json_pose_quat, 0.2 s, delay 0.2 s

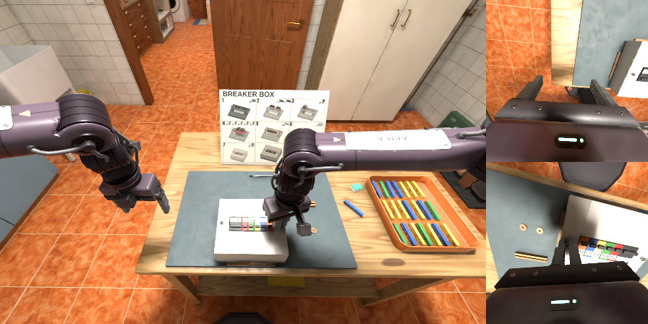R 400 -105 98, 0 0 -100, -30 95 0, 8. L 401 260 173, 0 0 -100, -1 -100 0, 95. Base. Camera 135 2 650, 67 1 -74, 1 -100 0
{"right": {"position": [0.400, -0.105, 0.098], "rotation": [0.000, 0.151, -0.989, -0.001], "gripper": 0.008}, "left": {"position": [0.401, 0.260, 0.173], "rotation": [0.001, -1.000, 0.003, 0.000], "gripper": 0.095}, "base": [0.000, 0.000, 0.000]}

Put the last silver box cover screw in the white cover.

{"right": {"position": [0.401, -0.106, 0.098], "rotation": [0.001, 0.152, -0.988, 0.000], "gripper": 0.023}}
